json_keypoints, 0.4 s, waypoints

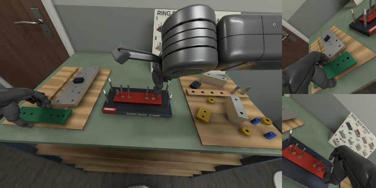R 488 -84 94, 9 -1 -100, 99 -14 9, 10, tips 18 29 107, 18 65 108, 6 44 71, -10 40 63, -22 40 57. L 436 318 35, 0 -1 -100, -99 14 0, 60, tips 15 -9 124, 21 -84 125, 4 -85 125, -12 -85 122, -28 -87 109. Base. Head -4 30. Camera 227 -6 336, 68 -7 -73, -7 -100 2
{"right": {"points": [477.9, -82.9, 213.6, 473.2, -82.1, 92.8, 503.0, -86.4, 95.4], "thumb": [17.9, 29.2, 106.6], "index": [17.7, 64.8, 108.0], "middle": [6.0, 43.9, 71.0], "ring": [-10.2, 40.0, 62.7], "little": [-22.0, 39.5, 56.6]}, "left": {"points": [435.5, 318.9, 155.3, 396.3, 323.9, 35.1, 475.5, 312.5, 35.5], "thumb": [14.9, -9.5, 124.4], "index": [21.3, -84.4, 125.4], "middle": [4.2, -84.5, 125.0], "ring": [-12.4, -85.0, 121.5], "little": [-27.6, -86.8, 108.9]}, "base": [0.0, 0.0, 0.000], "head": [-0.078, 0.525]}

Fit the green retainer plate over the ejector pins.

{"right": {"points": [477.2, -82.7, 239.2, 472.9, -82.0, 118.4, 502.1, -86.2, 120.9], "thumb": [17.9, 28.8, 106.4], "index": [17.7, 64.9, 108.0], "middle": [6.3, 43.5, 73.8], "ring": [-10.2, 40.0, 65.7], "little": [-21.7, 39.5, 58.2]}, "left": {"points": [435.3, 319.1, 155.5, 396.1, 324.0, 35.3, 475.4, 312.6, 35.6], "thumb": [15.0, -9.2, 124.4], "middle": [4.2, -84.2, 125.0], "ring": [-12.4, -84.8, 121.5], "little": [-27.5, -86.7, 109.7]}, "base": [-0.1, -0.1, 0.000], "head": [-0.076, 0.525]}
